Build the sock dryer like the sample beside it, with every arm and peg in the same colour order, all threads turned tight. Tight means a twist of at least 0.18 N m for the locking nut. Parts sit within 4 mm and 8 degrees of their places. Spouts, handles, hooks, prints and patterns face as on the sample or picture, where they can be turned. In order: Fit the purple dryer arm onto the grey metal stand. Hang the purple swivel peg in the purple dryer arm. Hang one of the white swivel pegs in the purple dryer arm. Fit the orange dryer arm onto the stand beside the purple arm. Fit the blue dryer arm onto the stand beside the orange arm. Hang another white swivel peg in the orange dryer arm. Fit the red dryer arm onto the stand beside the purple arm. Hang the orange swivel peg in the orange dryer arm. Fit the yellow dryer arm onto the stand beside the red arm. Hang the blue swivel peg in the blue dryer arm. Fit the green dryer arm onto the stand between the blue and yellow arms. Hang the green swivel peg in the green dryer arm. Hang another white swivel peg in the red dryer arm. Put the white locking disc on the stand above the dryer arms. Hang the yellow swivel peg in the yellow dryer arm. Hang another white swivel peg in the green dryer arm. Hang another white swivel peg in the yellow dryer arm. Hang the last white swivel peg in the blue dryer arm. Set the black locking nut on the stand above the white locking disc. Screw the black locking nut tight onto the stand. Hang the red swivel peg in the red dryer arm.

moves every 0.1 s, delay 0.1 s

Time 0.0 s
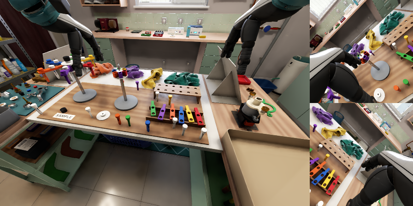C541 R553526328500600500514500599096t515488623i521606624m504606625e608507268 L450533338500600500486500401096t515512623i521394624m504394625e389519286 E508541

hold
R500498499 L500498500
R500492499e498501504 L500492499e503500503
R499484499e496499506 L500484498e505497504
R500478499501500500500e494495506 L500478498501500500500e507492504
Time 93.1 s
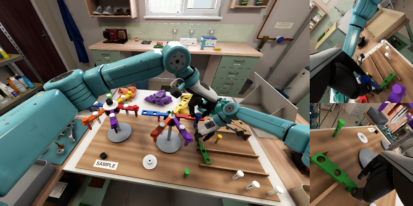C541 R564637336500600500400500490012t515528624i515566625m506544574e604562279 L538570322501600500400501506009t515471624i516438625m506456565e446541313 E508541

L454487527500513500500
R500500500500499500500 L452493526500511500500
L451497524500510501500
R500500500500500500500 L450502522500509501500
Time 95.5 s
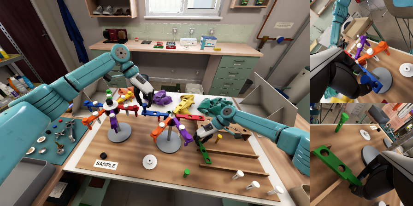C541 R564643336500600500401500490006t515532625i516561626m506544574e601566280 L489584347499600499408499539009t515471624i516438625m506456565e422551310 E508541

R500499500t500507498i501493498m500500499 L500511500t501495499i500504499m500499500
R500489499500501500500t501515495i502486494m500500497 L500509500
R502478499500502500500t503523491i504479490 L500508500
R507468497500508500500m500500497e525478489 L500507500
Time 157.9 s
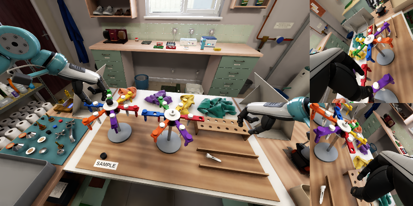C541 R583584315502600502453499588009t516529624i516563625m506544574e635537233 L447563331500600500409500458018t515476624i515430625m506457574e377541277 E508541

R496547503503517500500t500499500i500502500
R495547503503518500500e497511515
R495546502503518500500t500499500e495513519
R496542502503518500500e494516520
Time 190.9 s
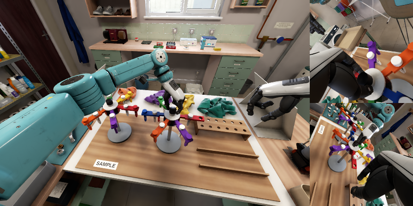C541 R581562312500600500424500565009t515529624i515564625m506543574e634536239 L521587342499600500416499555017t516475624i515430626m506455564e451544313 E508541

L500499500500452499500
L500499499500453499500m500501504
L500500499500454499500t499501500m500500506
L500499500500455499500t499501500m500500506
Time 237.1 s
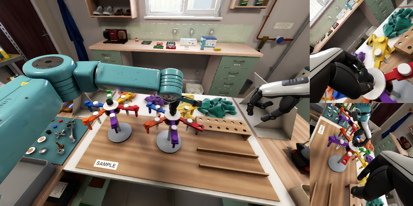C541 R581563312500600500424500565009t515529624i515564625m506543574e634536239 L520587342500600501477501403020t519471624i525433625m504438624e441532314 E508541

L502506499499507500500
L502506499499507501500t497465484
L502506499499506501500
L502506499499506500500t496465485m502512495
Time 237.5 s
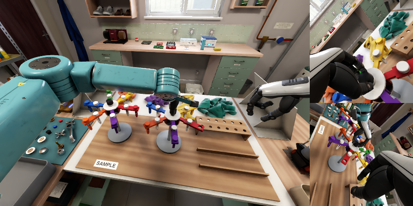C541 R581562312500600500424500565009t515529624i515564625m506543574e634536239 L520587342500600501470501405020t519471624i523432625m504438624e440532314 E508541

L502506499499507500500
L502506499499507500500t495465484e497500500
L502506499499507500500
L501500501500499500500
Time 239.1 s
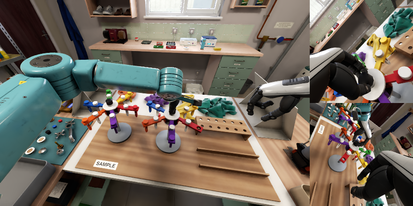C541 R581562312500600500424500565009t515529624i515564625m506543574e634536239 L520586342499600501478501403021t511471623i524434625m507435626e441531313 E508541

L501487499500493499500t511467486i497516494m498517492
L501489499500488500500t512469488
L501491500500484500500t511470488i498515495m499516493
L501492500500482500500
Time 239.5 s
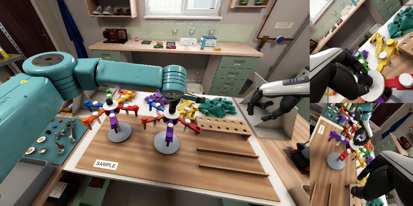C541 R581562312500600500424500565009t515529624i515564625m506543574e634536239 L520585342500600501487501401021t510470623i524434625m505435626e444530313 E508541

L500493499500482500500
L500493498500483500500
L499495498500486500500t505470488i497516494m500514493
L499496499500491500500
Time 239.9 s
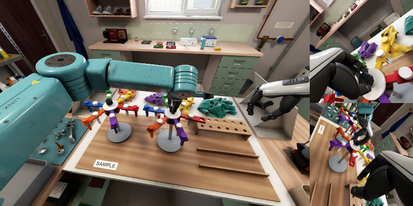C541 R581562312500600500424500565009t515529624i515564625m506543574e634536238 L521584342500600501514501401021t513471624i525434626m506436625e450531312 E508541

L499498499500495500500
L499498499
L500499499
L501500499
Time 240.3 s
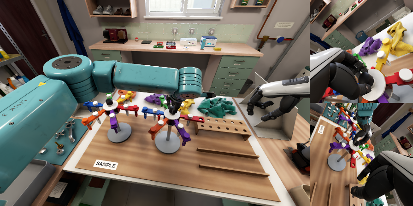C541 R581562312500600500424500565009t515529624i515564625m506543574e634536239 L520586342500600501523501403021t513471624i525434625m506436625e453532312 E508541

L501501499t506469487
L500502500t506468486
L500503500
Lt506466485i496517494m500515493
Lt506465485
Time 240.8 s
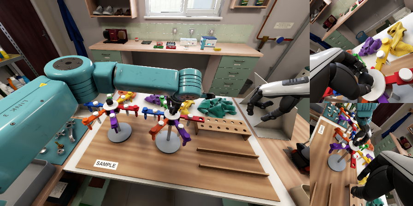C541 R581562312500600500424500565009t515529624i515564625m506543574e634536239 L520586343500600501523501403021t513471624i525435625m506436625e453532313 E508541

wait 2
L499505497
L497506495
L498507496499504500500
L500508499499508500500
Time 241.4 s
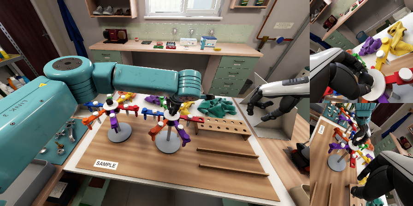C541 R581562312500600500424500565009t515529624i515564625m506543574e634536239 L520587342500600502523502403021t513471624i524435625m506436625e452533313 E508541

L501508499499510501500e492500501
L501507499499510501500t505464484m499516493e493500501
L501507499498510501500e492501501
L501507500498510500500e491502501
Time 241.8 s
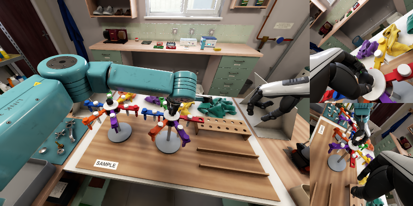C541 R581562312500600500424500565009t515529624i515564625m506543574e634536239 L520587342500600503512503401021t515471624i524434625m506437625e449532313 E508541

L501507499499509500500e493503501
L501507499499506501500e496501500
L502507499498505501500
L502507499498504500500t500464484i498519494m500514494
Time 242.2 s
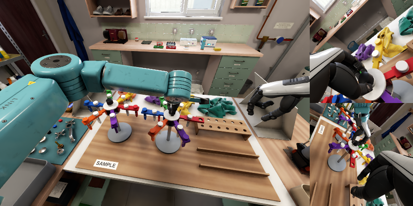C541 R581562312500600500424500565009t515529624i515564625m506543574e634536239 L519587342500600502501502400021t517472624i523434625m505438625e447531313 E508541

L501507498499505500500
L501507498499505501500
L501507498499505501500
L501507498498504501500
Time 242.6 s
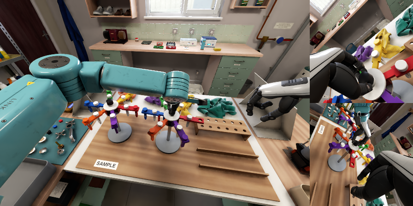C541 R581563312500600500424500565009t515529624i515564625m506543574e634536239 L519587342500600503497503400021t517471624i523433626m505437625e445532313 E508541

L501507498498505501500t498465484i498520493m501514493
L501507498498505500500
L501500500500499500500
hold
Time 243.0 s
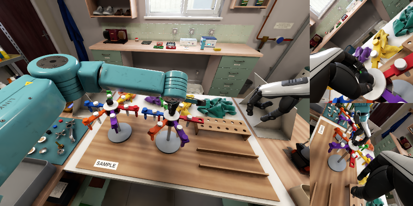C541 R581563312500600500424500565009t515529624i515564625m506543574e634536239 L519587342500600502492502400021t517471624i524433626m505437625e444532313 E508541

hold
hold
L500501498t498465485i497519494
Lt498475490i498513496m500511495
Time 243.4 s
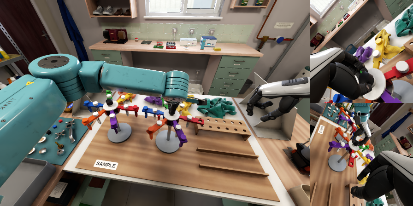C541 R581563312500600500424500565009t515529624i515564625m506543574e634536239 L519587342500600503496503400021t515471624i525433626m506436625e445532313 E508541

L500502498499499500500t499492498i499504499m500503499
L500503498499497500500t500501500i499500500m500499500
L500503499499497500500t500502500i500499500m500499500
L500502499499497500500t500502500i500499500m500499500
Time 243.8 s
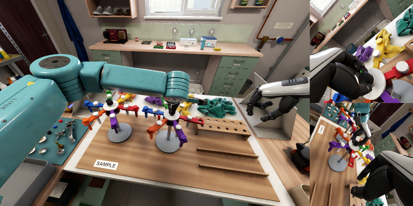C541 R581563312500600500424500565009t515529624i515564625m506543574e634536239 L520587342500600503498503400023t515472624i525432626m506435625e445532313 E508541

Lt500502500i500498500m500498500
L499499499t500506500i500495500m500494500
L499490499t500507500i499493499m500492499
L497481500500502500500i499496500m500493500
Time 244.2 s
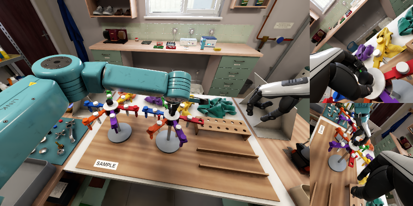C541 R581563312500600500424500565009t515529624i515564625m506543574e634536239 L519587342500600502501502400030t515475624i525428626m506432625e446532313 E508541

L487477498500507500500i499500499m500498500
L475478496500512501500t500500501i500502500
L466480495500516501500i500502500e452487495
L462482494499518501500
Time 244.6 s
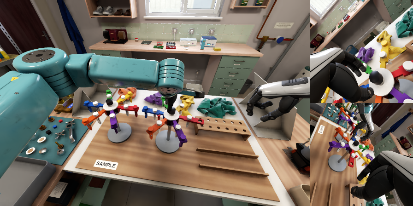C541 R581563312500600500424500565009t515529624i515564625m506543574e634536239 L514578341500600503491502400039t515480624i524426625m506426625e438528313 E508541

L460484494499518500500
L460486494499519500500
L459487494499519501500
L458488494499519501500
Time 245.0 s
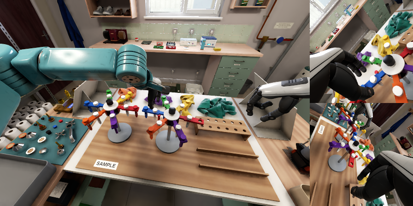C541 R581563312500600500424500565009t515529624i515564625m506543574e634536239 L497572338500600502464502407038t515479625i524427625m506427625e415526308 E508541

L457489494499519500500
L456490494499519500500
Re500500501 L456492494499519501500e460504468
L456493494499519501500
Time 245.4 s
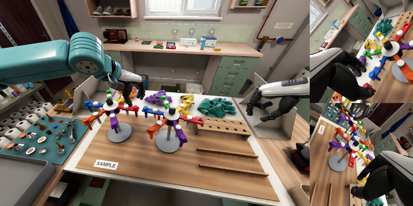C541 R581563312500600500424500565009t515529624i515564625m506543574e634536239 L479567336501600501440501420038t515479625i524427625m506427625e394528296 E508541

L456493495499519501500
L457494495499519501500
L460496495499519500500
L464498496499518500500
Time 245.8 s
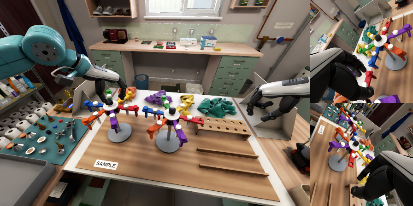C541 R581563312500600500424500565009t515529624i515564625m506543574e634536239 L460563333500600500420500440038t515479625i524427625m506427625e381531283 E508541

L471499497500514501500
L481500498500510501500
L491500499
L497500500499502500500
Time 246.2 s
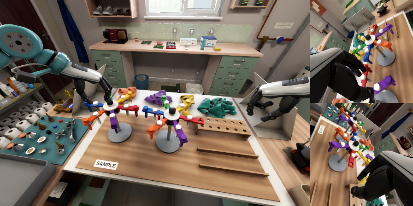C541 R581563312500600500424500565009t515529624i515564625m506543574e634536239 L448563332500600500409500458038t515479625i524427625m506427625e376533276 E508541

hold
hold
R500499500 L501499500
R500495500e499500501 L500495500e501498501
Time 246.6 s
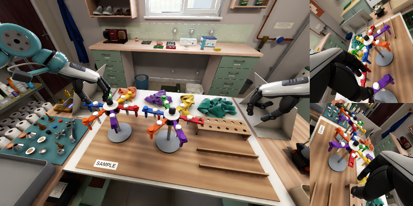C541 R581563312500600500424500565009t515529624i515564625m506543574e634536239 L447563331500600499409500459038t515479625i524427625m506427625e376533276 E508541

R500487499e498498503 L500487500501500501500e502497501
R500479499e498494504 L500479499e503495502
R500474499e497491505 L500474499e504492504
R500477500e497489504 L500477500e504490503
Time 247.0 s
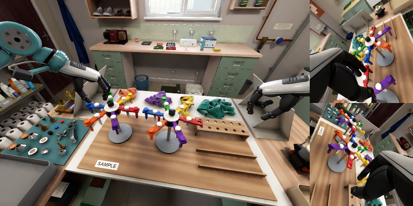C541 R581562313500600501424500565009t515529624i515564625m506543574e634539241 L447562333500600500409500459038t515479625i524427625m506427625e377536278 E508541

R500478501e497486503 L500478501e504488502
R500478501e497485502 L500478500e503486502
R499478500e497486503 L500478500e504487502
R500479500e497487503 L501479500e504488502
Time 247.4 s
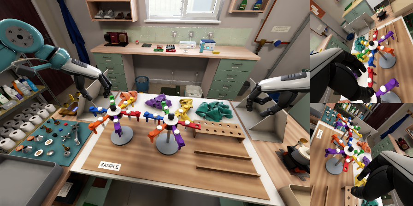C541 R582561316500600500424500565009t515529624i515564625m506543574e633543245 L448561335500600500409499459038t515479625i524427625m506427625e379541281 E508541

R500481501e497488503 L500481501e504489502
R500486501e497491502 L500486501e504492501
Re497499502 Le504500502
R500499500
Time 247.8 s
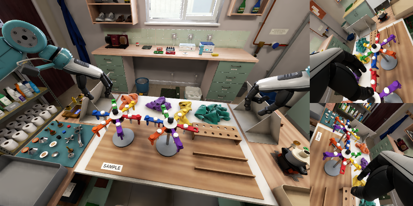C541 R582562318500600500424500565009t515529624i515564625m506543574e631547248 L448562337500600500409499459038t515479625i524427625m506427625e381546284 E508541

hold
hold
hold
hold
